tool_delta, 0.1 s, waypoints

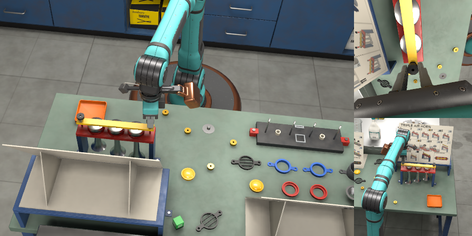R -27 1144 940, 0 100 0, -3 0 100, 24. Camera 1374, 4 77 64, 100 -5 0

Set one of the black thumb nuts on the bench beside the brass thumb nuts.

R468549490500500501490
